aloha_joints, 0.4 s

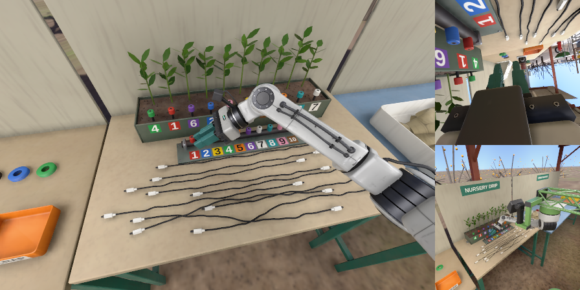R joints 45 56 -76 97 95 -65 133, 889 157 119, 5 82 -57, -100 7 0, 20. Torso joints 459. Base. Head -12 50. Camera 518 179 535, 63 -13 -77, -21 -98 0
[0.782, 0.974, -1.327, 1.693, 1.652, -1.131, 2.329, 0.21, 0.459, 0.000, 0.000, 0.000, -0.209, 0.872]

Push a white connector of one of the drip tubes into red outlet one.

[0.762, 0.965, -1.332, 1.685, 1.634, -1.116, 2.334, 0.21, 0.459, 0.000, 0.000, 0.000, -0.208, 0.872]
